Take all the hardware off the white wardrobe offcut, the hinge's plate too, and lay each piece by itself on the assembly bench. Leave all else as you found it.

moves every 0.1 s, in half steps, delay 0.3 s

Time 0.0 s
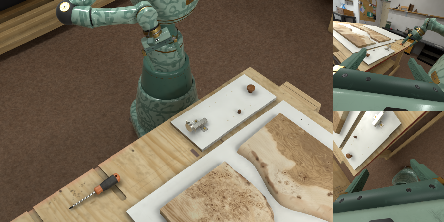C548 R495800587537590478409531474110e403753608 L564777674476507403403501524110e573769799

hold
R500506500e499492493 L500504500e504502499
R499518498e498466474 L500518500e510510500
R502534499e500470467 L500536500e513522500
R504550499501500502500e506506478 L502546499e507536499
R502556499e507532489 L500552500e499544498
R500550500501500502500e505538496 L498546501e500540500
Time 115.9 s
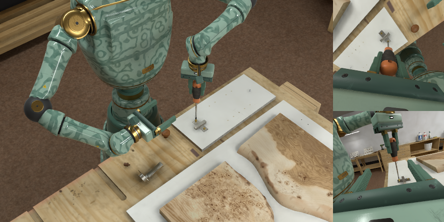C548 R493802530576489564565500424096e387780511 L521800547499600500403500523032e565737604

L500498503502600499500
L500498503500600500500
L500500503500600500500
L501500502500596500500
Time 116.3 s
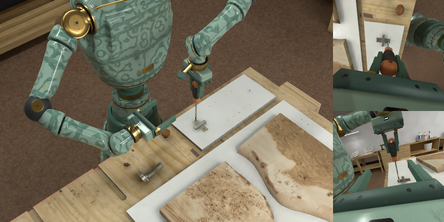C548 R493802530576489564565500424096e387779511 L521800547499600500454499589032e564733604

L500506503500574500500
L500512500500540500500
L500510500500480500500
L497504500500426500500e506522501
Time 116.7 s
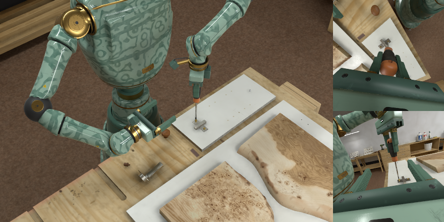C548 R493802530576489564565500424096e387779511 L521800547499600500525500597032e564730604

L497504500498402501500
L500504500500398503500
L500504500500396503500
L500504500498396501500
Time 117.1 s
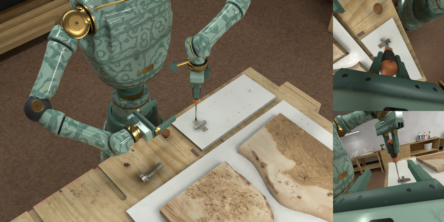C548 R493803530576489564565500424096e387780511 L521801547500600500500500600032e563731603

L500504500498398501500
L500504500500396503500
L500504500500396503500
L500506500498396501500
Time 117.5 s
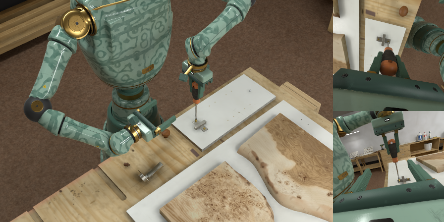C548 R493802530576489564565500424096e387780511 L521801547500600500430500572032e564735603

L500506500498398501500
L502506499500398503500
L502506499498396504500e504532505
L501506502498396501500
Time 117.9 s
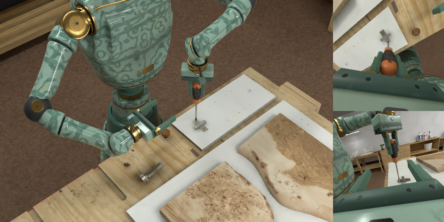C548 R493802530576489564565500424096e387780511 L521801547500600500400500503032e565739603

L501506502498396501500
L501506502498398501500
L502506499500396503500e501538502
L502506499500396503500
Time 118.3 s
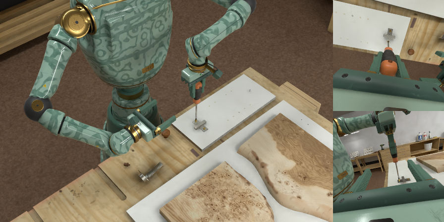C548 R493802530576489564565500424096e387779511 L521801546501600500426500432032e565743603

L501506502498396501500
L500506503498396501500
L500506503498396501500
L500504503498398501500
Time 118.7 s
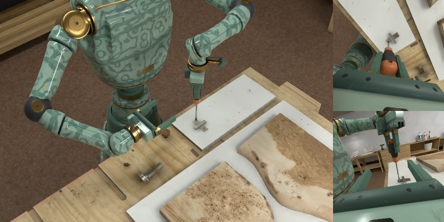C548 R493803530576489564565500424096e387780511 L521801546500600501485501401032e565749603

L500504500500398503500
L498504501500404503500
L498504501498438501500
hold
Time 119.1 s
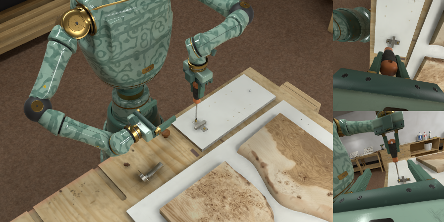C548 R493802530576489564565500424096e387780511 L521801547501600500565500424032e564755603

hold
hold
L500492500
L500478500500500503500
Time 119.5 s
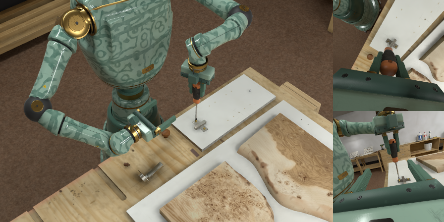C548 R493802530576489564565500424096e387780511 L521801547501600500588499452032e563758603

L505466494500514500500
L512468486500528500500
L519480475500534500500
L527492469500536500500
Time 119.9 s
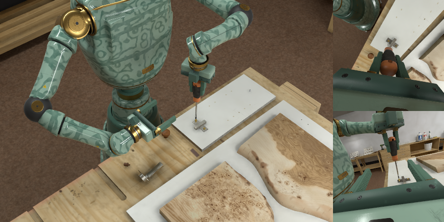C548 R493803530576489564565500424096e387780511 L522798546500600500587500451032e564757603

L528498468499536498500
L525498470499540498500
L515498483500566500500e496486495
L505498494500592500500e500484500
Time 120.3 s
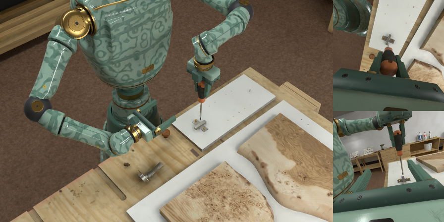C548 R493802530576489564565500424096e387780511 L526794541500600501571501429032e563751602

L502498499499604498500e502478499
L500498500499606498500
L497498500500606500500
L497498500500608500500
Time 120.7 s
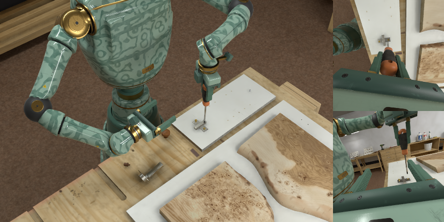C548 R493802530576489564565500424096e387779511 L529794537500600500522500402032e562747601

L498498501500608500500
L500498500500606500500
L500498500499608498500
L498498501499606498500
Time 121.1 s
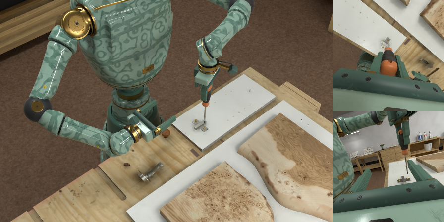C548 R493802530576489564565500424096e387780511 L529794537500600500444500417032e563742601

L497498502502606499500
L497498502502606499500
L498498501500606500500e500488503
L498498501500608500500
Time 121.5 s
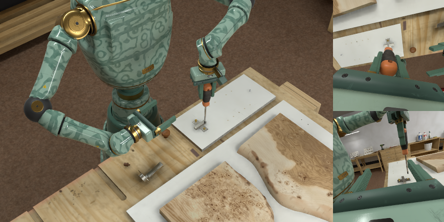C548 R493802530576489564565500424096e387780511 L529794537500600499401499485032e563737601

L498498501500606500500
L500498503502608499500
L500498503502606499500
L500498503500606500500
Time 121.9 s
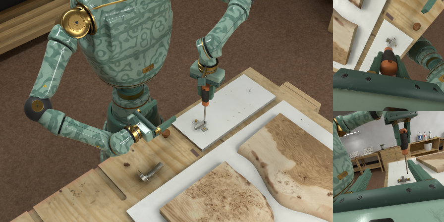C548 R493802530576489564565500424096e387779511 L528794537499600500421499561032e562733601

L500498503500608500500
L501498502502608499500
L501498502502606499500e496492498
L501498502500598500500
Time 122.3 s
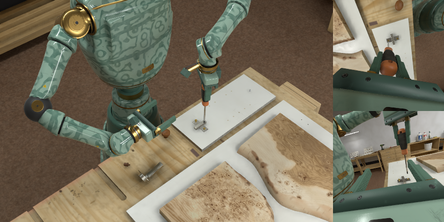C548 R493803530576489564565500424096e387779511 L528794537499600500481500598032e561730601

L501498502500562500500
hold
hold
L498500501500500500500
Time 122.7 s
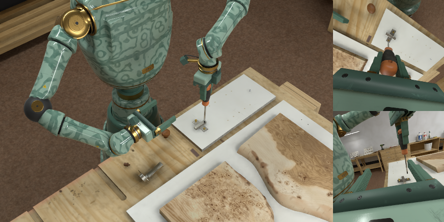C548 R493803530576489564565500424096e387780511 L529794538499600501561500579032e561728601

L498502501
L500518503
L501532504499500498500
L501532502
L500524500
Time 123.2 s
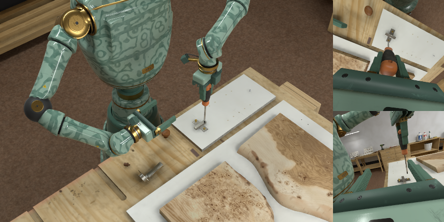C548 R493802530576489564565500424096e387779511 L528794538499600501564500577032e561727601

L498520501
L498516501
hold
L501504502
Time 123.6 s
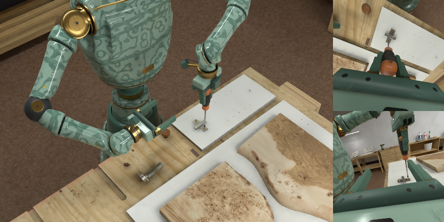C548 R493803530576489564565500424096e387780511 L529801538500600500564500577032e561731601

hold
hold
L500506500500454500500
L499506498498408501500
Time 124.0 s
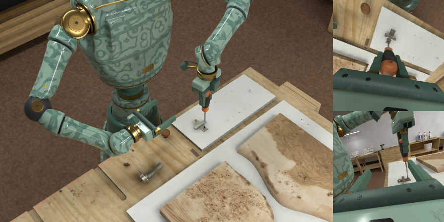C548 R493802530576489564565500424096e387779511 L528803538500600500564500577032e561732600

L499506498498392501500
L500506500498390501500
L500508500497390502500e508528504
L500508500497388502500
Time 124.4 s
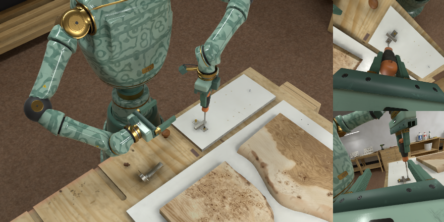C548 R493802530576489564565500424096e387780511 L528803538500600500535500594032e561733600

L502508499498390504500
L502508499500390503500
L499508498498390501500
L500508500498390501500
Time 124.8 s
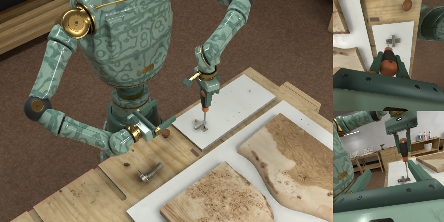C548 R493802530576489564565500424096e387779511 L528803538500600500454500589032e562737601

L500508500497390502500
L502508499497390502500e504532502
L502508499498390501500e502534503
L502508499498390501500
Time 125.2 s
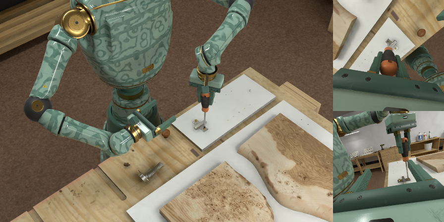C548 R493802530576489564565500424096e387779511 L529802537500600500404500526032e562740601

L502508499497390502500
L501508502497390502500
L500508500497390502500
L500508500498390501500
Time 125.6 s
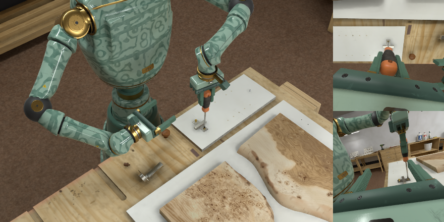C548 R493802530576489564565500424096e387779511 L529802537501600500416501446032e563745601

L500508500498390501500
L500506500498390501500
L500506500497390502500
L500506500497390502500
